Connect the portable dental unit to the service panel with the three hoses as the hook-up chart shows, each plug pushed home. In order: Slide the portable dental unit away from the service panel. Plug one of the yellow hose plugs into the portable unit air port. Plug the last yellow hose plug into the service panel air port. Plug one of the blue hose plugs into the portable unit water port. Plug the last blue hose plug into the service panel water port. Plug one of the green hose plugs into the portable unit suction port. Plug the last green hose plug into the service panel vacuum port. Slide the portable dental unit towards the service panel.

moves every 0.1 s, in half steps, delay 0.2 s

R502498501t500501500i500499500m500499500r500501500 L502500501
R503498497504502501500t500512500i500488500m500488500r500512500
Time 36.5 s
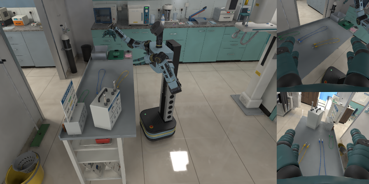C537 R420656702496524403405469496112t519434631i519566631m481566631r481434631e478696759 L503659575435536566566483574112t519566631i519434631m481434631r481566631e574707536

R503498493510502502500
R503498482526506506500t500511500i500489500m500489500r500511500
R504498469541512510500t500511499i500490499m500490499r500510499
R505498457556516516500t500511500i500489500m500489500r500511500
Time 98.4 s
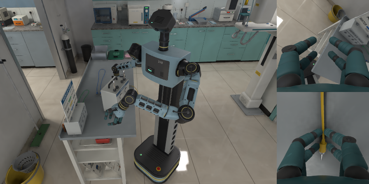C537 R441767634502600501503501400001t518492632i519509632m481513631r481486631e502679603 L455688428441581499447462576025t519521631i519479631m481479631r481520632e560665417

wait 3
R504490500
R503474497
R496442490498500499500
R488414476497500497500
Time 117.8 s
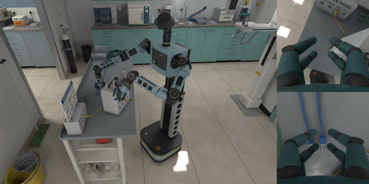C537 R399758609500600500599500514017t518482630i519516629m481515630r481485629e464685647 L457700498442581492463483591025t519521631i519479631m481479631r481520632e555677471

R504540500500502500500t500497501
R504534500
R504526500
R502516501
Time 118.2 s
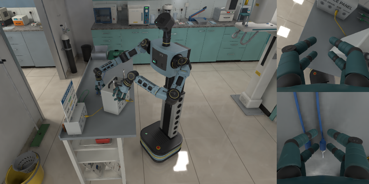C537 R399765609501600500599499513022t518481631i519518631m481518631r481482631e464687643 L457700498442581492463483591025t519521631i519479631m481479631r481520632e555677471

Rm500501500
Rr500499500
L502500501
hold
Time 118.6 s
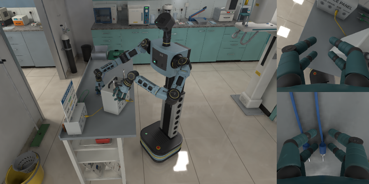C537 R399767609500600500599500513023t518480631i519519631m481519631r481481631e464688642 L457700498442581492463483591025t519521631i519479631m481479631r481520632e555677471

Rt500505500i500495500m500495500r500505500
hold
Rt500505500i500495500
Rt500505500i500495500m500495500r500505500
Rt500505500i500495500m500495500r500500501
Rt500505500i500495500m500499500r500499500
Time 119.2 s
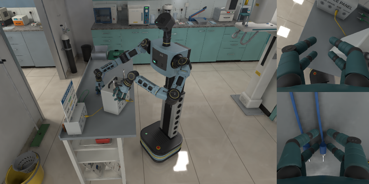C537 R399767609500600500599500513015t518485631i519515631m481516631r481485631e464688642 L457700498442581492463483591025t519521631i519479631m481479631r481520632e555678471

Rt500505500i500495500r500499500
Rt500505500i500495500
Rt500505500i500495500
Rt500506500i500494500
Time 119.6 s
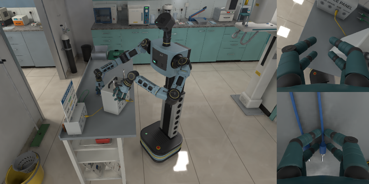C537 R399767609500600500599500513004t518490631i519510631m481515631r481485631e464688642 L457700498442581492463483591025t519521631i519479631m481479631r481520632e555678471

Rt500507499i500493499
Rt500509496i500488495m500490496r500511496
Rt500521488i500470482m500471486r500529486
Rt500531479i500458466m500459472r500541472
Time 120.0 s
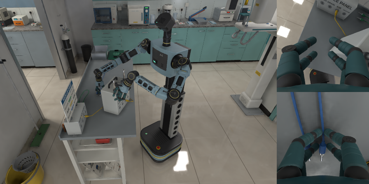C537 R399766609500600501599500513002t519492633i519510633m481516631r481484631e464688642 L457700498442581492463483591025t519521631i519479631m481479631r481520632e555678471

Rt500534476i500455461m500457467r500543467
Rt500533476
hold
hold
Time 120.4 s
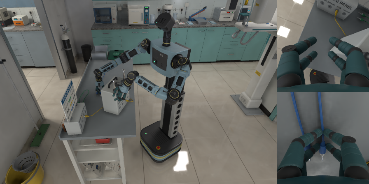C537 R399767609500600501599500513000t519492632i519508632m481513631r481487631e464688642 L457700498442581492463483591025t519521631i519479631m481479631r481520632e555678471

R504490501
R506472502500498500500
R515444506500486504500
R528424511501468507500
R551418518504446512500
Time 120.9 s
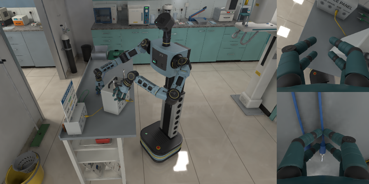C537 R399765609500600501599500513000t519492632i519508632m481513631r481487631e464687643 L457700498442581492463483591025t519521631i519479631m481479631r481520632e555678471

R570424524507426514500
R585440525514414514500
R592454524521408513500
R597470522527408509500
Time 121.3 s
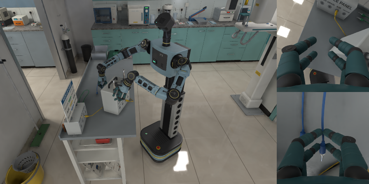C537 R406752612491600502590507543000t519492632i519508632m481513631r481487631e467682658 L457700499442581492463483591025t519521631i519479631m481479631r481520632e555677471

R600480519533408505500
R603490518537410500500
R605496516541412495500
R605502516543412489500
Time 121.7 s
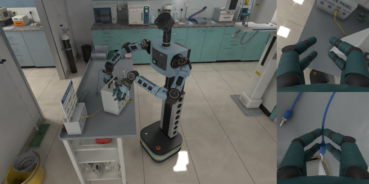C537 R423747616481597512551499586000t519492632i519508632m481513631r481487631e472672672 L457700499442581492463483591025t519521631i519479631m481479631r481520632e555677471

R605504516545414486500
R604504516543414479500
R603504518541416473500
R601502517539416466500
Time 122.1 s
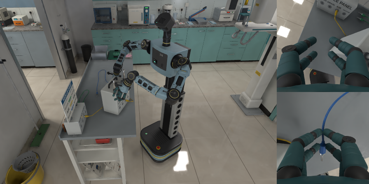C537 R438747619478595524510478597000t519492632i519508632m481513631r481487631e473670674 L457700499442581492463483591025t519521631i519479631m481479631r481520632e555677471

R598500518536416463500
R595498515532418459500
R593498509529418455500
R591498500524418451500
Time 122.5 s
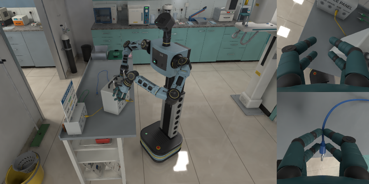C537 R454748622480592534460460582000t519492632i519508632m481513631r481487631e474671675 L457700498442581492463483591025t519521631i519479631m481479631r481520632e555677471

R587500492519418452500
R582500477513418451500
R581500464508418449500i500457462
R579502448502418451500
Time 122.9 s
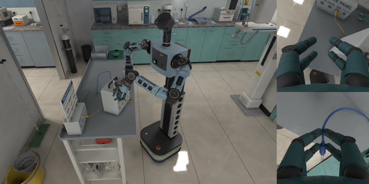C537 R471748622488591539414470542000t519492632i519508632m481513631r481487631e474674673 L457700498442581492463483591025t519521631i519479631m481479631r481520632e555677471

R576502434495418453500
R572504417489416457500
R568502405483414461500
R565500392476412469500
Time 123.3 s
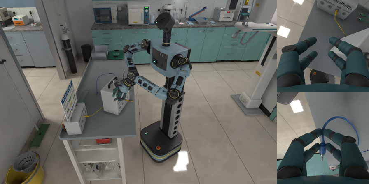C537 R483748612495594535400496497000t519492632i519508632m481513631r481487631e472682666 L457700498442581492463483591025t519521631i519479631m481479631r481520632e555677471

R561498385469412475500
R556498378464414481500
R547498372461414491500
R534504372458414498500e494528435
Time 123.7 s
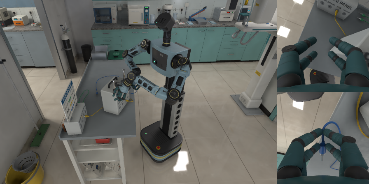C537 R493749593497598518415507448000t519492632i519508631m481513631r481487631e470690655 L457700498442581492463483591025t519521631i519479631m481479631r481520632e555677471

R523510373457416504500i500457463e495522442
R507520386460422508500
R494526407467432508500
R488524433475450507500
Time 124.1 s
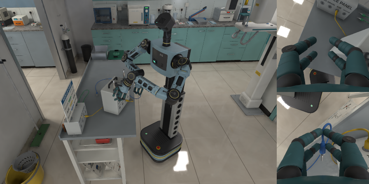C537 R498750574495600497444495417000t519492632i519507631m481512631r481487631e470693646 L457700498442581492463483591025t519521631i519479631m481479631r481520632e555678471

R487520458483466506500
R489512478490482504500
hold
hold
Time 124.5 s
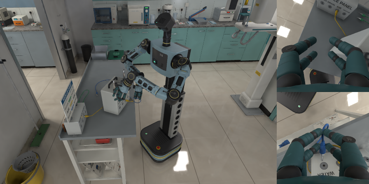C537 R496754562494598482471481406000t519492632i519507631m481512631r481487631e468694641 L457700498442581492463483591025t519521631i519479631m481479631r481520632e555678471

hold
R502500501
hold
R497500501
R490500504500504504500
R482502508
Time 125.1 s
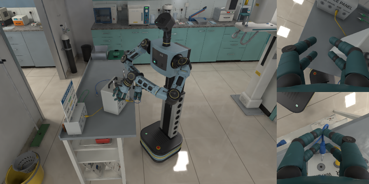C537 R496754561494598481472480406000t519492632i519507631m481512631r481487631e468694642 L457700498442581492463483591025t519521631i519479631m481479631r481520632e555678471

R477502510502506505500
R477500510
R479500509501502503500
R482500508
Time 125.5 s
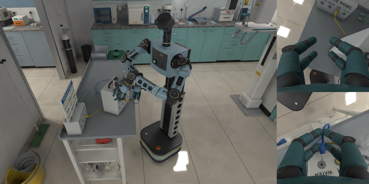C537 R492755563491598482470480407000t519492632i519507631m481512631r481487631e468693643 L457700498442581492463483591025t519521631i519479631m481479631r481520632e555678471

R484500509
R486498507
R490498504
R494498504
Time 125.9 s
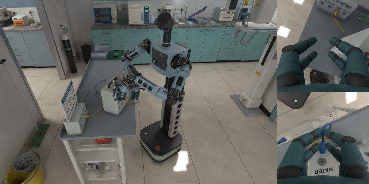C537 R489755564490598482470480407000t519492632i519507631m481512631r481487631e467691645 L457700498442581492463483591025t519521631i519479631m481479631r481520632e555678471

R497500503
hold
hold
hold
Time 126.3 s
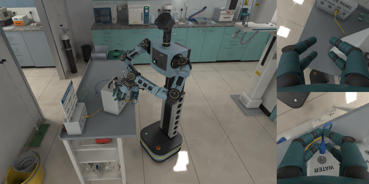C537 R488755564490598482470480407000t519492632i519507631m481512631r481487631e467691645 L457700498442581492463483591025t519521631i519479631m481479631r481520632e555678471

hold
hold
R501500503
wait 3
R497500503
R490500504
R482500508
R477500510
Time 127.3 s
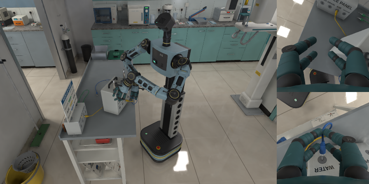C537 R487755565490598482470480407000t519492632i519507631m481513631r481487631e467690646 L457700498442581492463483591025t519521631i519479631m481479631r481520632e555678471

R471500514
R465502516
R465502516
R468504515
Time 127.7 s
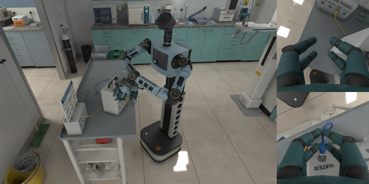C537 R485754565491598481470479407000t519492632i519507631m481513631r481487631e466688648 L458700498442581492463482591025t519521631i519479631m481479631r481520632e555678471

R466504514
R466504514
hold
hold
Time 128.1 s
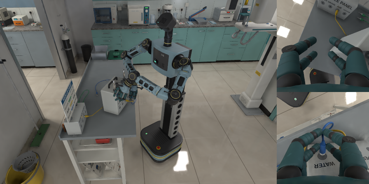C537 R484754566491598481470479407000t519492632i519507631m481513631r481487631e466688649 L458700498442581492463482591025t519521631i519479631m481479631r481520632e555678472

R482506508
hold
hold
hold
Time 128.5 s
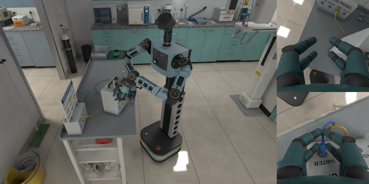C537 R482754567491598481470479407000t519492632i519507631m481513631r481487631e466687650 L458700498442581492463482591025t519521631i519479631m481479631r481520632e555678472

hold
R489504506
R494504504t499532477m500458468r500542468
Rt499523485i500467476m500467479r500533479
Rt499504495i500491493m500488494r500512494
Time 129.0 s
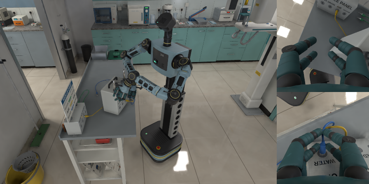C537 R482754567491598481470479407000t519492632i519507631m481513631r481487631e466687650 L458700498442581492463482591025t519521631i519479631m481479631r481520632e555678472

Rt499489499i500511499m500506500r500495500
Rt499488500i500514500m500508501r500492501
R494504504t499487501i500515501m500508501r500491501
Rt500494501i500508501r500494501
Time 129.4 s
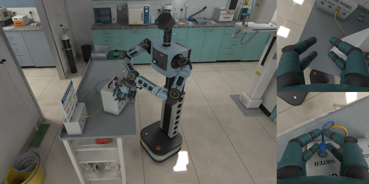C537 R482755567490598482470480407008t519487630i519511630m481516630r481485631e466687649 L457700498442581492463483591025t519521631i519479631m481479631r481520632e555678472

Rt500499500i500502500m500502500r500498500
hold
Rm500499500r500501500
hold
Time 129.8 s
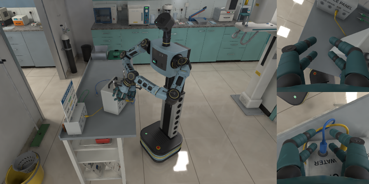C537 R481755567490598482470480407027t519478631i519521631m481522631r481479631e466687649 L457700498442581492463483591025t519521631i519479631m481479631r481520632e555678471

hold
R506488500
R515476500
R526462500499500502500
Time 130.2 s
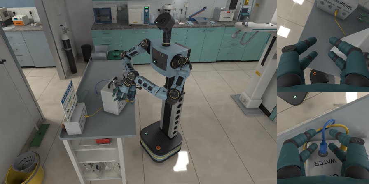C537 R481755567490598482470480407026t519479631i519521631m481521631r481479631e466687649 L457700498442581492463483591025t519521631i519479631m481479631r481520632e555678471

R538454502
R559454502502500505500
R582462505503498508500
R610488505509496510500
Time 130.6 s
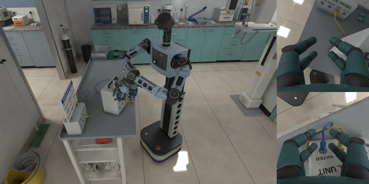C537 R485749567489598481470479407026t519479631i519521631m481521631r481479631e465687649 L457700498442581492463483591025t519521631i519479631m481479631r481520632e555678471

R633516508516494509500
R643544508520494508500e527556386
R643562508522492504500e521538366
R631570507519492501500e516516364
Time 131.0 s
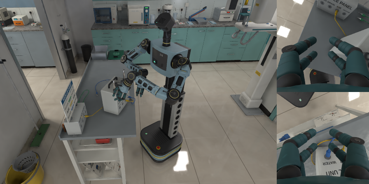C537 R503748568485598487473483405026t519479631i519521631m481521631r481479631e468693641 L457700498442581492463483591025t519521631i519479631m481479631r481520632e555678471

R613570509517490496500e518506380
R585554508511492489500e513502424
R555534507503494482500
R518504503491496473500
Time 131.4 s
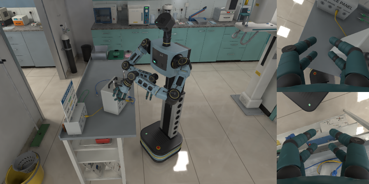C537 R524759570484599496478493403026t519479631i519521631m481521631r481479631e472699619 L457700498442581492463483591025t519521631i519479631m481479631r481520632e555677471

R487478501482496469500
R470462501475498471500
R464458503474500474500
R481472505478500485500
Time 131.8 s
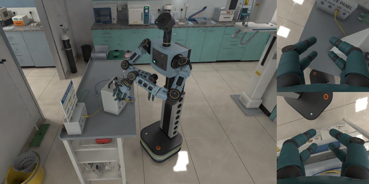C537 R527759570500599490479490403026t519479631i519521631m481521631r481479631e468695622 L457700498442581492463483591025t519521631i519479631m481479631r481520632e555678471

R499490508485500494500
R509500506491500501500
hold
hold
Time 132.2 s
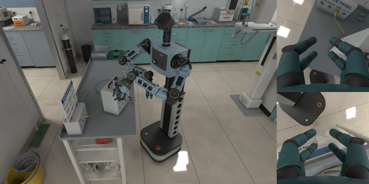C537 R525756570506598480478481404026t519479631i519521631m481521631r481479631e464691631 L457700498442581492463483591025t519521631i519479631m481479631r481520632e555678471

hold
hold
R506502502501500498500
R520508504502500490500
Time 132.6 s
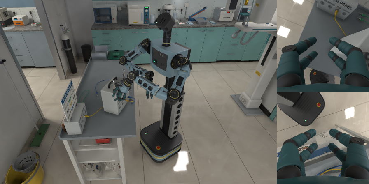C537 R525756570506598479478481404026t519479631i519521631m481521631r481479631e465691631 L457700498442581492463483591025t519521631i519479631m481479631r481520632e555678471

R548516509506500474500
R584526510508502454500
R621528510512506434500
R649522504511514414500
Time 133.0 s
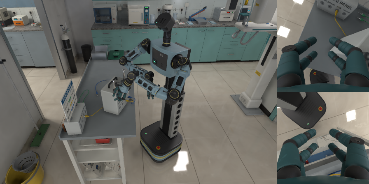C537 R532758571517597482476486404026t519479631i519521631m481521631r481479631e466693631 L457700498442581492463483591025t519521631i519479631m481479631r481520632e555678471

R663506490509528398500
R659488465506548388500e544540520
R630476434505570386500e550540520
R586480405504592394500e554540522
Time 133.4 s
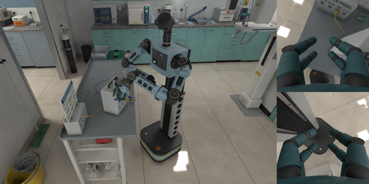C537 R555761571556582484465505406026t519479631i519521631m481521631r481479631e470698632 L457700498442581492463483591025t519521631i519479631m481479631r481520632e555678471

R529500385504612409500
R473534386509626428500e563540525
R426570406518630451500e563534525
R396600441525626471500e559530524
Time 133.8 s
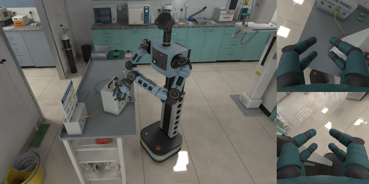C537 R569757555576542450436538433026t519479631i519521631m481521631r481479631e479705635 L457700498442581492463483591025t519521631i519479631m481479631r481520632e555677471

R383620479533614487500e557524525
R389624514535598499500e549520522
R409606533533578505500e541516516
R436578537525554508500e528510511
